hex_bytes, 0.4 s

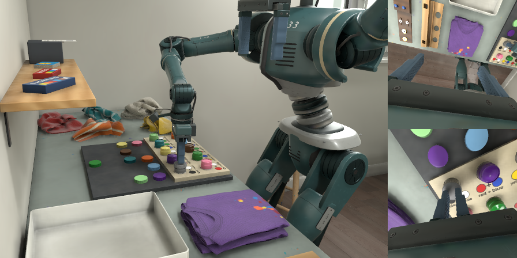R -33 417 1031, -1 100 0, -16 0 99, 14. L 128 51 694, 0 100 0, -36 0 93, 110. Base. Camera 1213, 1 30 96, 100 -2 0

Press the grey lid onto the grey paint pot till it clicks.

7FE7FF8C0800800800E07800800800800800800000800800800
